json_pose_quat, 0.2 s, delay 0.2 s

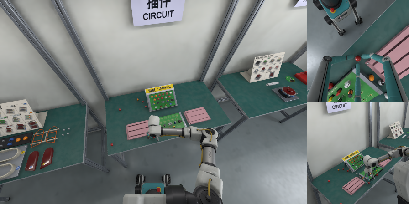R 477 -7 790, 0 0 -100, 87 50 -1, 29, tips 0 -21 199, 18 10 199, -18 11 200. Base. Camera 76 -6 1881, 58 0 -81, 0 -100 0
{"arm": {"position": [0.477, -0.007, 0.790], "rotation": [0.000, -0.500, -0.866, 0.003], "gripper": 0.029, "thumb": [0.000, -0.021, 0.199], "index": [0.018, 0.010, 0.199], "middle": [-0.018, 0.011, 0.200]}, "base": [0.000, 0.000, 0.000]}

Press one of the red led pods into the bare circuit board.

{"arm": {"position": [0.477, -0.007, 0.782], "rotation": [-0.001, -0.500, -0.866, 0.002], "thumb": [0.000, -0.020, 0.199], "index": [0.017, 0.010, 0.199], "middle": [-0.017, 0.010, 0.200]}}
